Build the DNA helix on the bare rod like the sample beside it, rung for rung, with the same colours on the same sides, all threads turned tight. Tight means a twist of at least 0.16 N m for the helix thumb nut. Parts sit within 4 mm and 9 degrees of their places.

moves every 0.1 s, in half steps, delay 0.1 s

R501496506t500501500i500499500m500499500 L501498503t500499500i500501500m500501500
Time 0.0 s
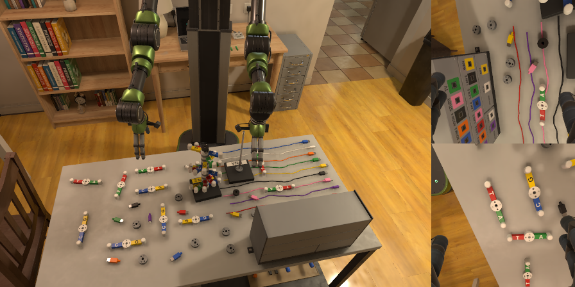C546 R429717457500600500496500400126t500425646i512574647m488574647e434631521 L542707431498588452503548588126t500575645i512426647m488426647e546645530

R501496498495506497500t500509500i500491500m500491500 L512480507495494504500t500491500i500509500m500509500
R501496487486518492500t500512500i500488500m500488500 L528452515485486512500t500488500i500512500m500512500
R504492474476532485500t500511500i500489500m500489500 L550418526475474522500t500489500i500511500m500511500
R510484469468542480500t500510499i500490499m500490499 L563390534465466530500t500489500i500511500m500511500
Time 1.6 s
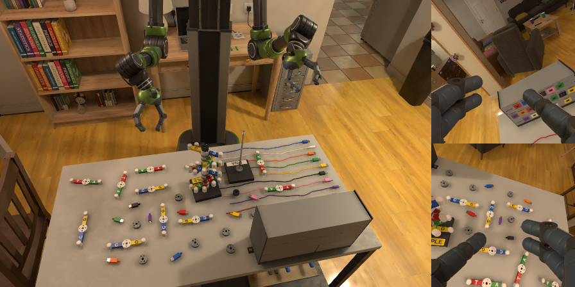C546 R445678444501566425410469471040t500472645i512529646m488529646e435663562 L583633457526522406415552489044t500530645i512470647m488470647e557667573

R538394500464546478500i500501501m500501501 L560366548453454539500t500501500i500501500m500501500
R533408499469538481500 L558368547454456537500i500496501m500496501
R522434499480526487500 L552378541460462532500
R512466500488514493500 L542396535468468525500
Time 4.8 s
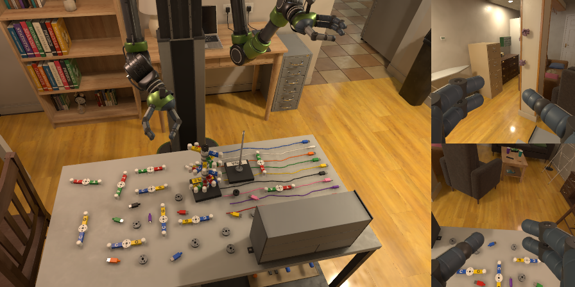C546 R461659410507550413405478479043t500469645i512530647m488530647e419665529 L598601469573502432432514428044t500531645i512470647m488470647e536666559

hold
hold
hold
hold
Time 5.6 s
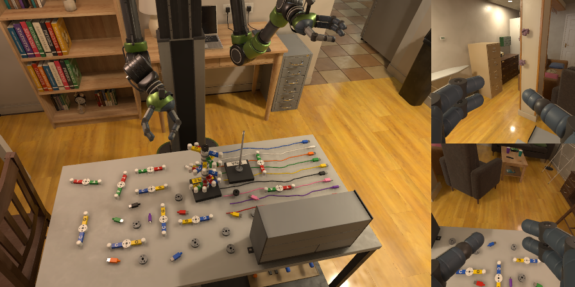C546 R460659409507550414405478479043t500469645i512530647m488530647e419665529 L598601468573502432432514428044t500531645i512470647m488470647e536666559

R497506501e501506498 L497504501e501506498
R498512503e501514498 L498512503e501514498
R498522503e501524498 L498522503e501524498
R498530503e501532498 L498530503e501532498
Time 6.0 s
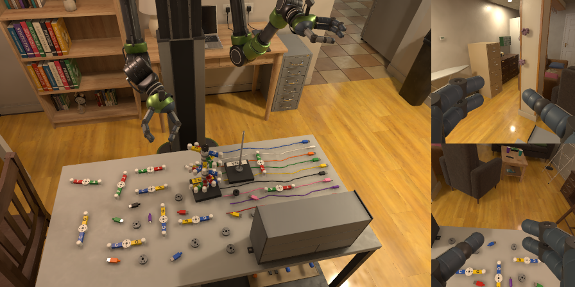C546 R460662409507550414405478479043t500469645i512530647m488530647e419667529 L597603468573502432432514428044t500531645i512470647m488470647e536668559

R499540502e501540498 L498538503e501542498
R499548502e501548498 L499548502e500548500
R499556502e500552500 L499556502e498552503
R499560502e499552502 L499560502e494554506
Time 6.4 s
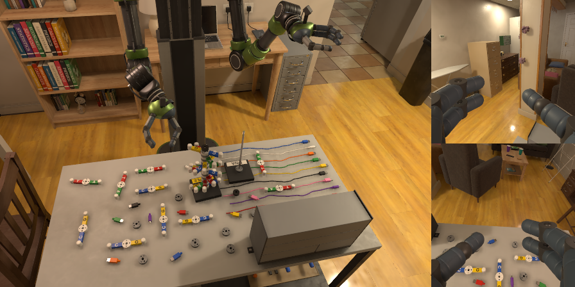C546 R460670409507550414405478479043t500469645i512530647m488530647e419675529 L597611468573502432432514428044t500531645i512470647m488470647e535676559

R499558502e499552502 L498558503e494554506
R498552503e500552500 L498552503e499552502
R498552503e500552500 L498552503e500552500
R498552503e501552498 L499550502e501552498
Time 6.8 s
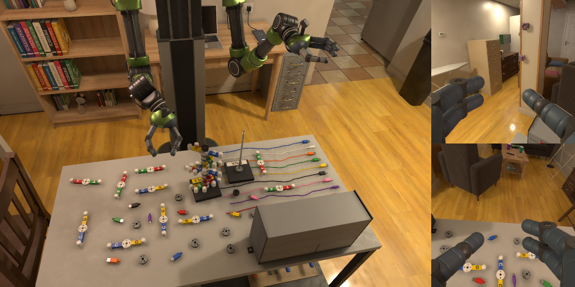C546 R460680409507550414405478479043t500469645i512530647m488530647e419684530 L597621468573502432432514428044t500531645i512470647m488470647e535685560

R499550502e501552498 L499548502e502552497
R499548502e501552498 L499548502e502552497
R499550502e501552498 L498550503e501552498
R499550502e501552498 L498550503e501552498
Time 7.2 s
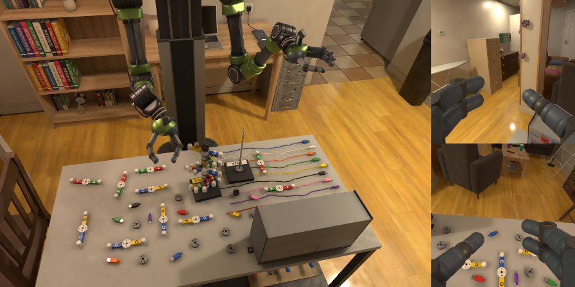C546 R460689409507550414405478479043t500469645i512530647m488530647e419694530 L597630468573502432432514428044t500531645i512470647m488470647e535695560

R499552502e501552498 L498552503e500552500
R499550502e501552498 L499550502e501552498
R499552502e501552498 L499552502e500552500
R499550502e501552498 L499550502e501552498
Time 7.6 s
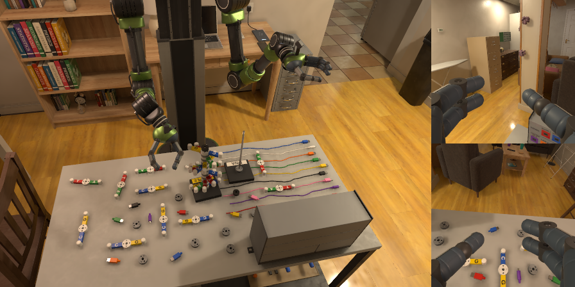C546 R460698409507550414405478479043t500469645i512530647m488530647e419703530 L597640468573502432432514428044t500531645i512470647m488470647e535704560

R499548502e501552498 L499548502e501552498
R498550503e501552498 L498550503e500552500
R499550502e501552498 L498550503e501552498
R499552502e500552500 L498552503e500552500
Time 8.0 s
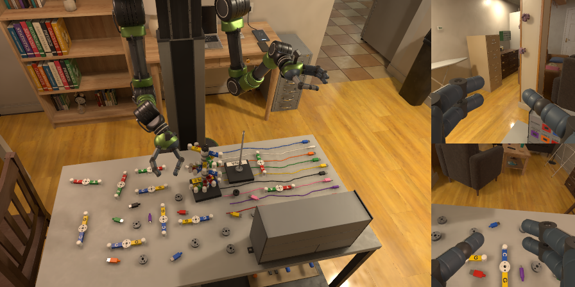C546 R460707409507550414405478479043t500469645i512530647m488530647e419712530 L597649468573502432432514428044t500531645i512470647m488470647e535713560

R499550502e501552498 L499550502e501552498
R499550502e501552498 L499550502e501552498
R499552502e501552498 L499552502e501552498
R499552502e500552500 L499552502e500552500
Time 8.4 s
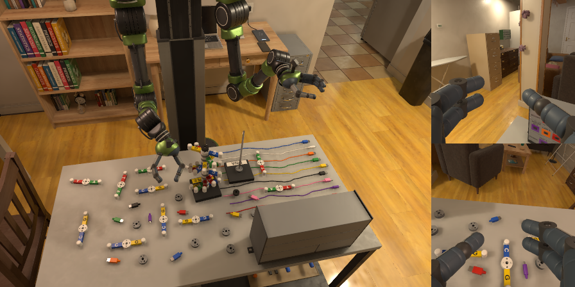C546 R460717409507550414405478479043t500469645i512530647m488530647e419721530 L597658468573502432432514428044t500531645i512470647m488470647e535722560

R499548502e501550498 L499548502e501550498
R498546503e501550498 L499546502e502550497
R498548503e501550498 L498548503e501550498
R499552502e500552500 L498550503e500552500
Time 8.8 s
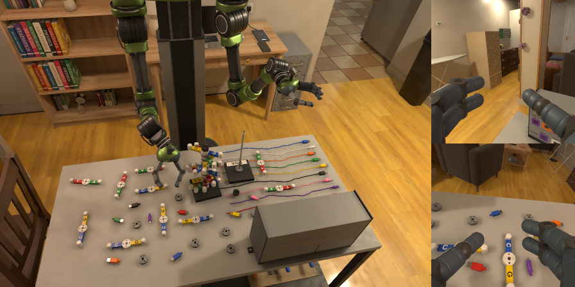C546 R460725409507550414405478479043t500469645i512530647m488530647e419730530 L598667468573502432432514428044t500531645i512470647m488470647e535731560

R499552502e501552498 L498550503e500552500
R499550502e501552498 L499550502e501552498
R499550502e501552498 L499550502e501552498
R499548502e501552498 L499548502e501552498
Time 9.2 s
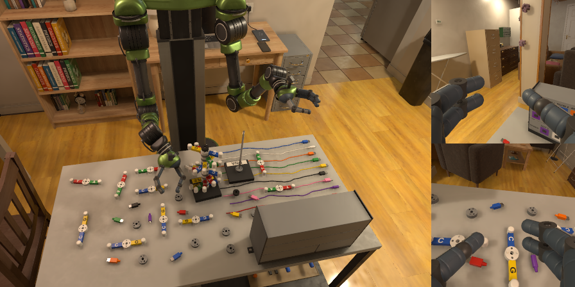C546 R460735409507550414405478479043t500469645i512530647m488530647e419739530 L597676468573502432432514428044t500531645i512470647m488470647e535740560

R499546502e500550496 L499546502e502550497
R499540502e501550494 L497540501e505548491
R497534501e501544494 L499534502e508544491
R497524501e501534494 L499524502e505532491
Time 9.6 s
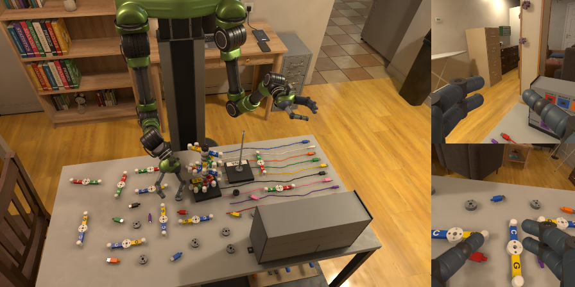C546 R460742409507550414405478479043t500469645i512530647m488530647e419748529 L597684468573502432432514428044t500531645i512470647m488470647e536749559

R499514502e500518496 L498514503e502518497
R499506502
hold
hold
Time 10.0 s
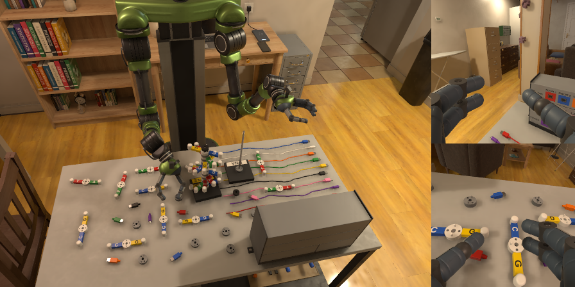C546 R460744409507550414405478479043t500469645i512530647m488530647e419750529 L597685468573502432432514428044t500531645i512470647m488470647e536751559

hold
R511504490500484500500
R521508480500468500500
R532512470500450500500
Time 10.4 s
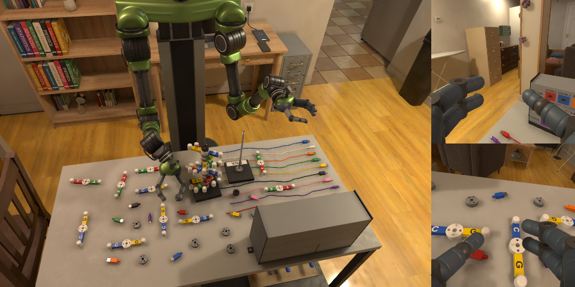C546 R462745408514550414407478472043t500469645i512530647m488530647e419749527 L597685468573502432432514428044t500531645i512470647m488470647e536751559

R536516468500440500500
R541516467501434498500
R547516470501432498500
R558516474501432498500
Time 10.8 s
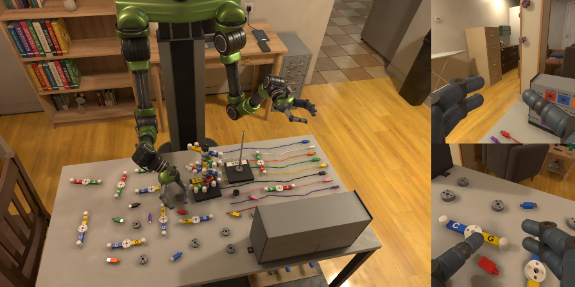C546 R470748402544550426423478440044t500469645i512530647m488530647e419744514 L597686468573502432432514428044t500531645i512470647m488470647e536751559

R569516479500432500500
R568518485500440500500
R557520491500452500500
R534516498500472500500
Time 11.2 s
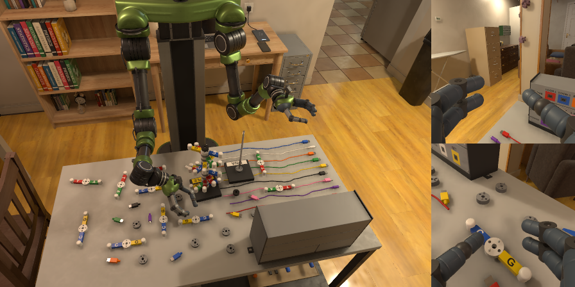C546 R482751399568550447450478416044t500469645i512530647m488530647e421734499 L597686468573502432432514428044t500531645i512470647m488470647e536751559

R516506500500486500500
hold
R499498502 L499498502
hold
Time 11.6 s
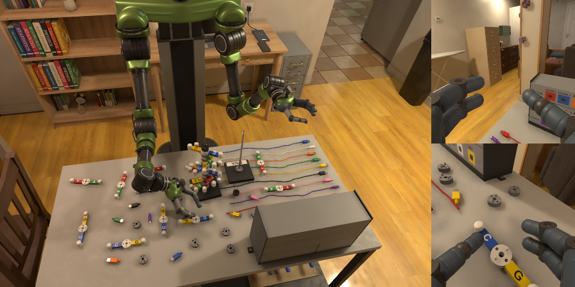C546 R484752399572550451456478413044t500469645i512530647m488530647e422732496 L597685468573502432432514428044t500531645i512470647m488470647e536751559

R499504502
R499526497
R501550494500502500500
R502564492
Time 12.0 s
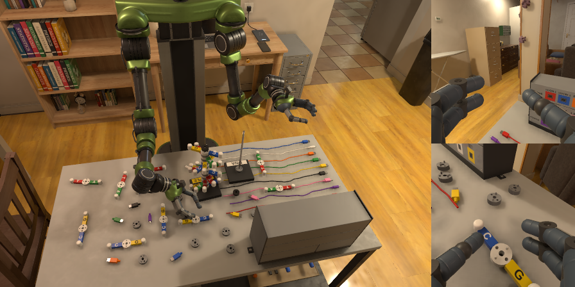C546 R484756399571550451455478413044t500469645i512530647m488530647e422732496 L597686468573502432432514428044t500531645i512470647m488470647e536751559

R500560496
R500548500
R499534502
R499518502
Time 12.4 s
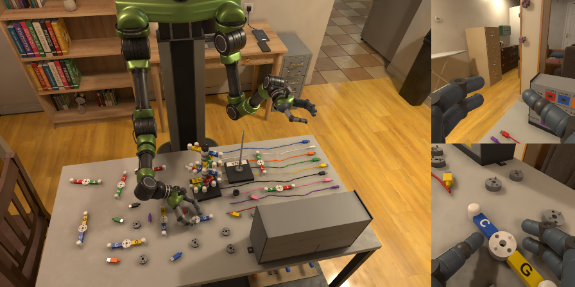C546 R485766398571550450455478413043t500469645i512530647m488530647e422732496 L597686468573502432432514428044t500531645i512470647m488470647e536751559

hold
hold
hold
Rt500499501
hold
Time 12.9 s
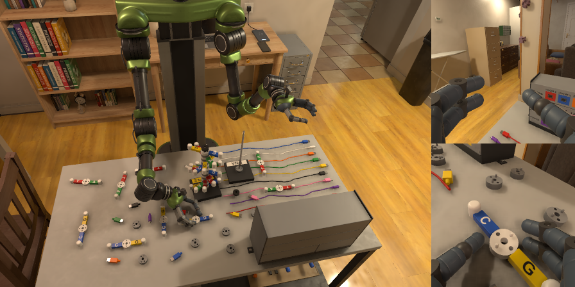C546 R485766398572549451455479413043t500470645i512530647m488530647e422732495 L597686468573502432432514428044t500531645i512470647m488470647e536751559

hold
R499504502t500503501i500495500m500495500
Rt500505500
Rt500505500i500495500m500495500
Rt500506500i500495500m500495500
Rt500504499i500497499m500497499
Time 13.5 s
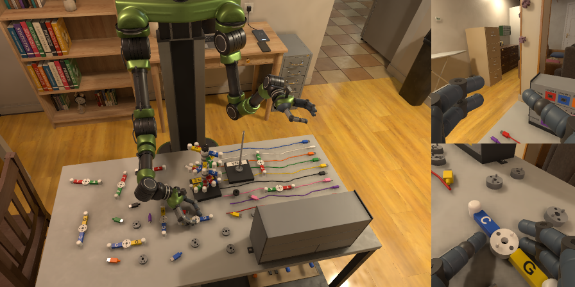C546 R485766398572550451455479413035t500473646i512525647m488525647e422732495 L597686468573502432432514428044t500531645i512470647m488470647e536751559

R497502501t500513496i500490497m500489497
R497500501t500519493i500485495m500485495
R497486501t500519493i500486496m500484495
R499468502t500515495i500492498m500483495
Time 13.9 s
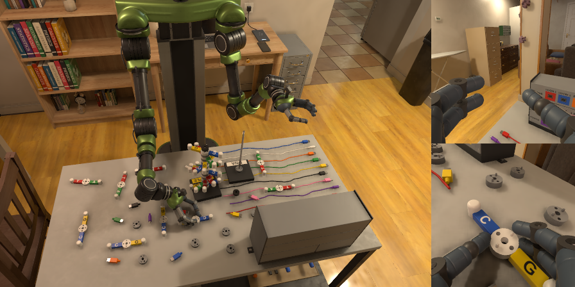C546 R485766398571550451455478413021t500480644i512513643m488524647e422732496 L597686468573502432432514428044t500531645i512470647m488470647e536751559

R501440498t500507498i500500501m500486496
R507416493t500500501i500508503m500490498
R522392476t500498501i500510503m500492498
R539378459t500498501m500493498
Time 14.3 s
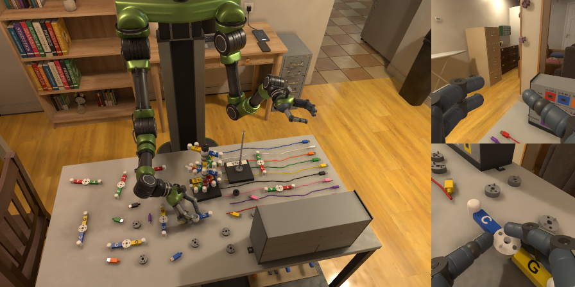C546 R485756397571550450455478413022t500480645i512513644m488525647e423730494 L597685468573502432432514428044t500531645i512470647m488470647e536751559

R555370449
R566370449m500494499
R577372463m500495499
R581372475
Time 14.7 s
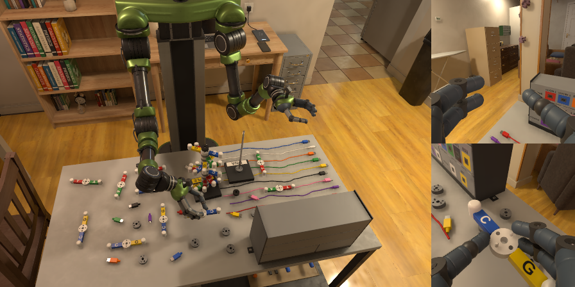C546 R495734388571550451455478413027t500476646i512518645m488523647e429717482 L597686468573502432432514428044t500531645i512470647m488470647e536751559

R586372494
R587372511
R585376533
R581382555
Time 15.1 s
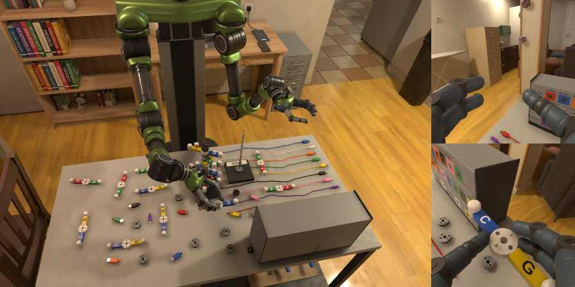C546 R510712387571550451455478413027t500476646i512518645m488523647e438706478 L597686468573502432432514428044t500531645i512470647m488470647e536751559

R574392578
R567402597
R554418615
R543432629
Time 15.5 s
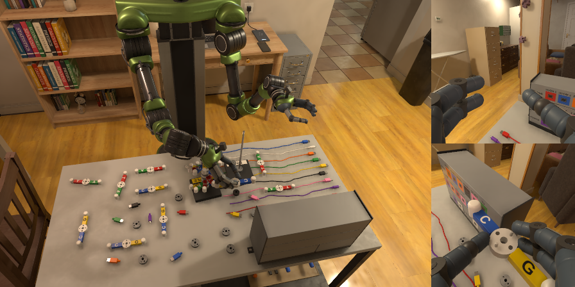C546 R523694401571550450455478414027t500476646i512518645m488523647e446707482 L598686468573502432432514428044t500531645i512470647m488470647e536751559

R527450643t500504499m500495499
R514466649t500505499i500499500
R500484653m500494498
R489498653t500505498i500498500m500493498
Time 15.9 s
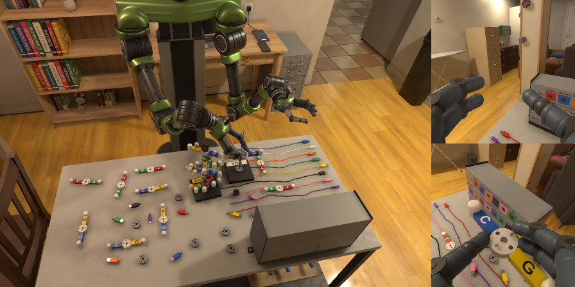C546 R528685425571550450455478414026t500477645i512518645m488523647e451717491 L598686468573502432432514428044t500531645i512470647m488470647e536751559

R477514652t500505498
R469524650t500504499
R462534646m500494498
R459536639m500493498
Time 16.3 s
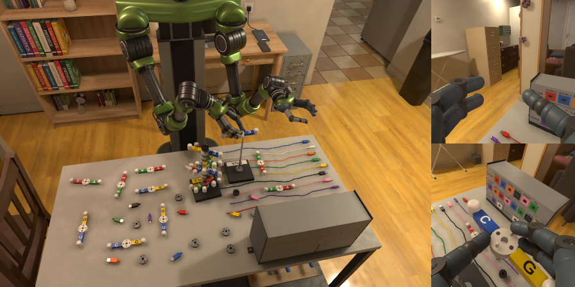C546 R525687451571550450454478414025t500477645i512517645m488523647e449730504 L598686468573502432432514428044t500531645i512470647m488470647e536751559

R461536617i500501500m500494498
R468530591t500504499m500494499
R479520553t500503499m500495499
Ri500501500
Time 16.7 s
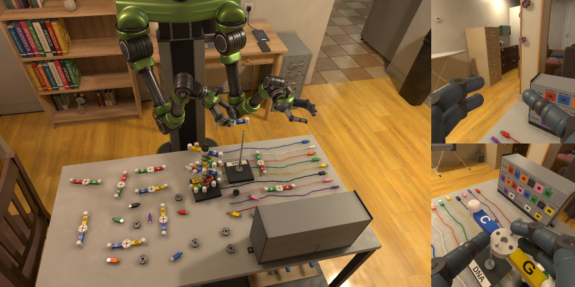C546 R519693471571550450455478414026t500477645i512517645m488523647e445738515 L597686468573502432432514428044t500531645i512470647m488470647e536751559

R496502507
hold
hold
R523500486
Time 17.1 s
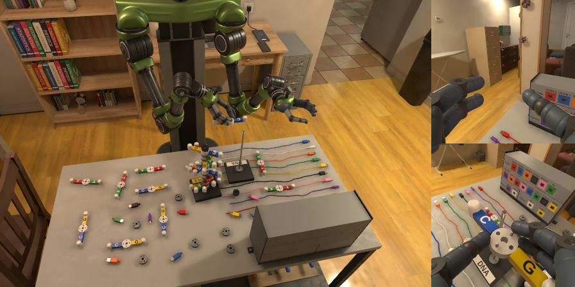C546 R518694472571550450455478413026t500477645i512518645m488523647e445739516 L598686468573502432432514428044t500531645i512470647m488470647e536751559

R548502468
R568504455
R568504455
R551500466500502500500m500494498
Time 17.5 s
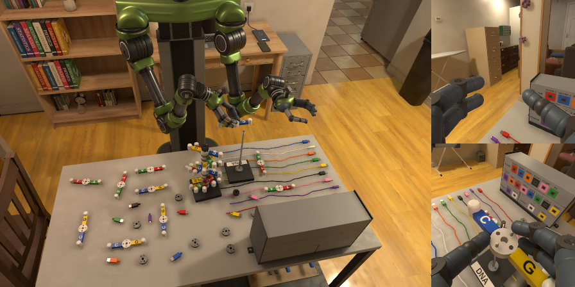C546 R527695467571550451455478413026t500477645i512518645m488523647e450735513 L598686468573502432432514428044t500531645i512470647m488470647e536751559

R534500479t500504499i500499500m500493498
R514502492t500505499
R504508498t500503500i500500501m500494499
R497508501
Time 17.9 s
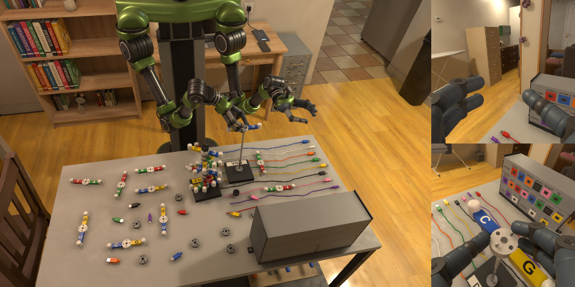C546 R533695463570550450454478414026t500477645i512517645m488523647e452734512 L598686468573502432432514428044t500531645i512470647m488470647e536751559

R497510501m500495499
R497508501
R496508502
R496506502t500503499i500501500
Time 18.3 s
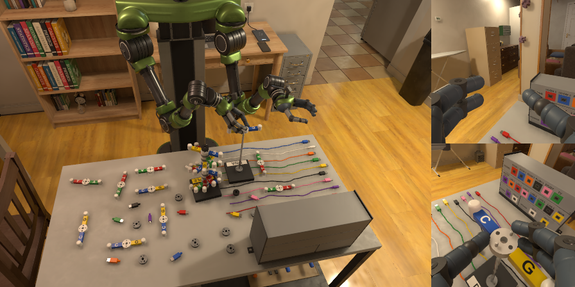C546 R533697463571550450454478414027t500477646i512518646m488523647e451735513 L598686468573502432432514428044t500531645i512470647m488470647e536751559

R496506502t500502499m500496499
Ri500502500
Rm500497499
R499498502t500502500
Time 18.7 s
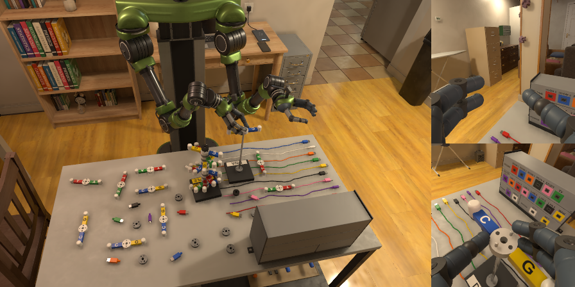C546 R533698463570550450454478414028t500476646i512519646m488523647e450735514 L598686468573502432432514428044t500531645i512470647m488470647e536751559

Rm500496499
Rt500504499i500499500m500495499
hold
Rt500503499m500496499
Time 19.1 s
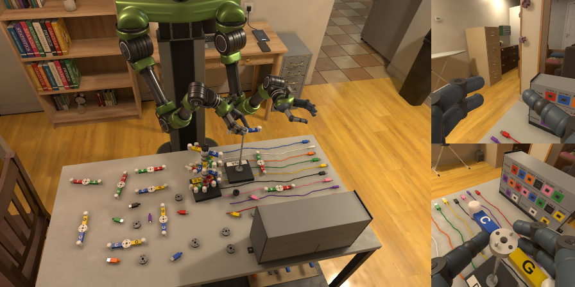C546 R533698463570550450454478414027t500477646i512519646m488523647e450735514 L598686468573502432432514428044t500531645i512470647m488470647e536751559

Rt500502500
R496498502t500501500i500501500m500496499
Rm500497499
hold
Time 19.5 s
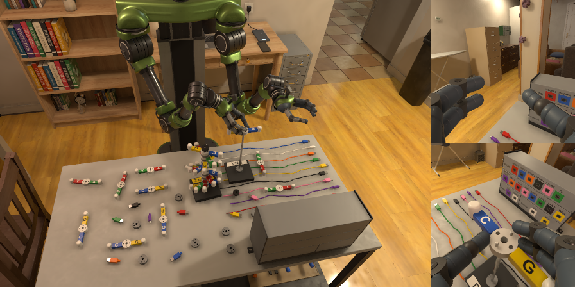C546 R533698463571550450454478414028t500476646i512519646m488523647e450735514 L598686468573502432432514428044t500531645i512470647m488470647e536751559

hold
R497524501
R497552501
R496588502
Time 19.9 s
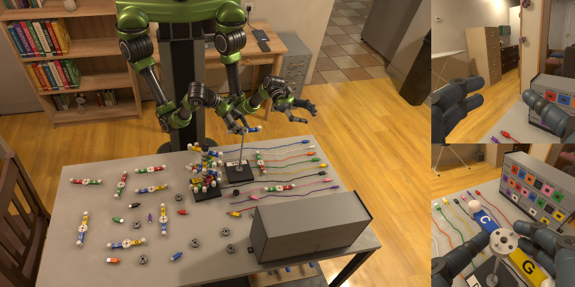C546 R533700463571550450454478414028t500476646i512520646m488523647e449737516 L598686468573502432432514428044t500531645i512470647m488470647e536751559

R496608502
R496622502
R496624502
R498626503
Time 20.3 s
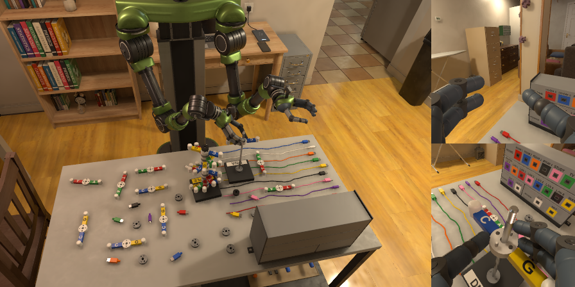C546 R533719463571550450454478414028t500476646i512520646m488523647e440744525 L598686468573502432432514428044t500531645i512470647m488470647e536751559

R498626503
R499626502
R497620501
R497602501
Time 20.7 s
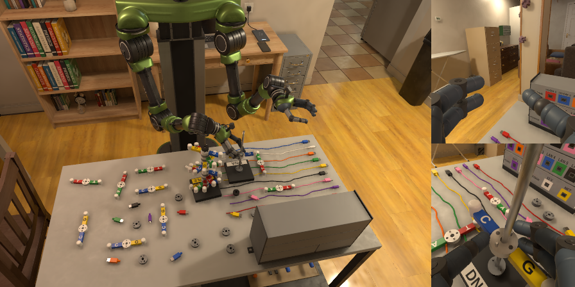C546 R533741463571550450454478414028t500476646i512520646m488523647e433749533 L598686468573502432432514428044t500531645i512470647m488470647e536751559

R496578502
R496552502
R499532502
R499522502
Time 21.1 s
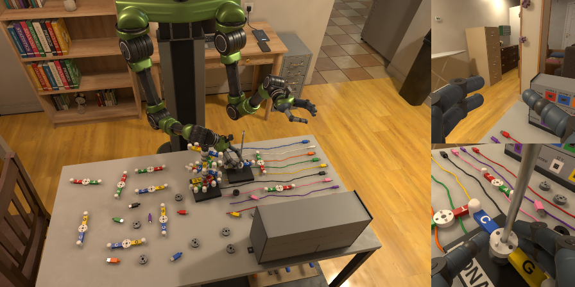C546 R533755463571550450454478414028t500476646i512520646m488523647e430750536 L598686468573502432432514428044t500531645i512470647m488470647e536751559

R499518502
hold
hold
hold
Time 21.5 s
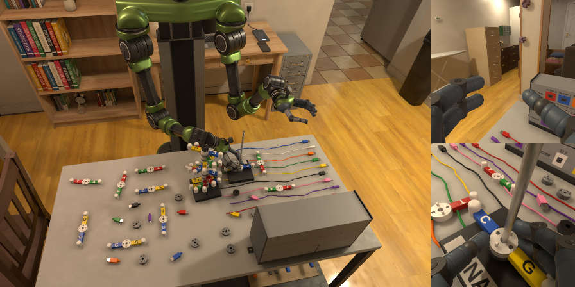C546 R533758463571550450454478414028t500476646i512520646m488523647e429751537 L598686468573502432432514428044t500531645i512470647m488470647e536751559

Rm500498500
Rt500501500m500499500
Rt500499500i500501500m500501500
Rt500497500i500503500m500502500
Rt500496500i500504500m500503500
Rt500495500i500505500m500505500
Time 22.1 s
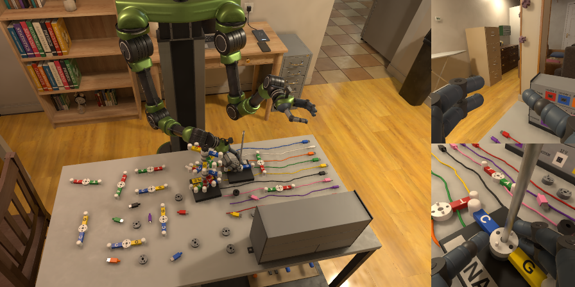C546 R533758463570550450454478414033t500474646i512522647m488525647e429751537 L598686468573502432432514428044t500531645i512470647m488470647e536751559

Rt500496500i500506500
Ri500505500m500502499
hold
hold
R497496501t500499499i500502500m500502500
